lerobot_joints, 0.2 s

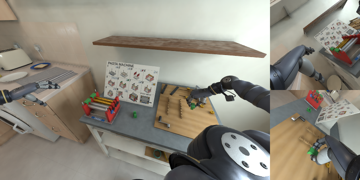R joints 92 122 -98 96 122 -68 -72, 253 -600 79, 0 -2 -100, 80 59 -2, 17, tips 15 30 124, 24 62 125, 7 61 126, -10 40 58, -21 39 53. L joints 66 26 -34 53 107 -71 -63, 702 140 194, 19 -54 -82, -27 78 -57, 96, tips 15 12 123, 21 -106 124, 4 -106 125, -13 -107 122, -28 -104 102. Torso joints 678. Base. Head -33 39. Camera 122 -48 541, 65 -43 -63, -55 -84 0
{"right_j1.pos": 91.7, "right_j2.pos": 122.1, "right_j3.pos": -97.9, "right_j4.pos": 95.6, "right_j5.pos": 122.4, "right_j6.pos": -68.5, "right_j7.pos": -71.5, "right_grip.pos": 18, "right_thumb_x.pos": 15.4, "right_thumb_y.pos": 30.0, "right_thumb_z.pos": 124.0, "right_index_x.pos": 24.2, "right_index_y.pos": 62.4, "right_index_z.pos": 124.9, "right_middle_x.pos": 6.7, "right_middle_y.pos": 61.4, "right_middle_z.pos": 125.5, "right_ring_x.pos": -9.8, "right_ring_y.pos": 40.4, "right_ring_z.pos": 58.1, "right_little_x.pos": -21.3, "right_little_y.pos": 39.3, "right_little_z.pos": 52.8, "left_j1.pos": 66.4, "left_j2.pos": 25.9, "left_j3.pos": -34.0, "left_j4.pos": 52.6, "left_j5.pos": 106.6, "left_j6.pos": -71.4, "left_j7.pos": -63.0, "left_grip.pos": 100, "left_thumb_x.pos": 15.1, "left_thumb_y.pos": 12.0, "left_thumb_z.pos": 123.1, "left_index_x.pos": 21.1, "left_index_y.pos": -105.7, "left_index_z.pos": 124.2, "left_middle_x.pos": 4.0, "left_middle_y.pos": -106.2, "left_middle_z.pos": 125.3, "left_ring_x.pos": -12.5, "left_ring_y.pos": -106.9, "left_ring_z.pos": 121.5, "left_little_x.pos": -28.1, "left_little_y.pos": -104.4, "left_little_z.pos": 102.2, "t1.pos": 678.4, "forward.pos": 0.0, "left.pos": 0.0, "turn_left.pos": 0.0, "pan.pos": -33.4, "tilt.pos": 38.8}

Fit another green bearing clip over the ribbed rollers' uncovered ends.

{"right_j1.pos": 87.7, "right_j2.pos": 122.8, "right_j3.pos": -92.2, "right_j4.pos": 107.8, "right_j5.pos": 117.5, "right_j6.pos": -64.3, "right_j7.pos": -58.4, "right_grip.pos": 2, "right_thumb_x.pos": 17.4, "right_thumb_y.pos": 49.8, "right_thumb_z.pos": 117.3, "right_index_x.pos": 22.8, "right_index_y.pos": 53.9, "right_index_z.pos": 122.3, "right_middle_x.pos": 5.5, "right_middle_y.pos": 51.8, "right_middle_z.pos": 121.2, "right_ring_x.pos": -9.9, "right_ring_y.pos": 40.9, "right_ring_z.pos": 57.0, "right_little_x.pos": -21.0, "right_little_y.pos": 39.7, "right_little_z.pos": 52.1, "left_j1.pos": 66.5, "left_j2.pos": 25.9, "left_j3.pos": -34.0, "left_j4.pos": 52.4, "left_j5.pos": 106.6, "left_j6.pos": -71.4, "left_j7.pos": -63.1, "left_grip.pos": 100, "left_thumb_x.pos": 15.1, "left_thumb_y.pos": 12.0, "left_thumb_z.pos": 123.1, "left_index_x.pos": 21.1, "left_index_y.pos": -105.7, "left_index_z.pos": 124.2, "left_middle_x.pos": 4.0, "left_middle_y.pos": -106.2, "left_middle_z.pos": 125.3, "left_ring_x.pos": -12.5, "left_ring_y.pos": -106.9, "left_ring_z.pos": 121.5, "left_little_x.pos": -28.1, "left_little_y.pos": -104.4, "left_little_z.pos": 102.2, "t1.pos": 678.4, "forward.pos": -0.1, "left.pos": 0.0, "turn_left.pos": 0.0, "pan.pos": -33.2, "tilt.pos": 38.8}
